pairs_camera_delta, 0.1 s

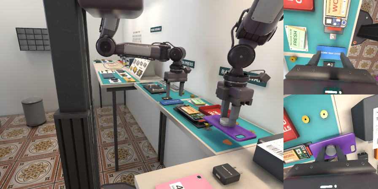R 285 84 541, -1 95 31, 12 31 -94, 34. L 172 -1 863, -2 95 32, -95 9 -31, 65. Base. Camera 321, 2 -95 -31

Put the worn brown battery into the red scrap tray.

R: position x=+0 y=+0 z=+0 rotation rx=+0.1 ry=+0.0 rz=+0.0 grip=-12 | L: position x=+15 y=+16 z=-48 rotation rx=-0.2 ry=+0.0 rz=+0.0 | base forward=+0 left=+0 turn_left=+0.0
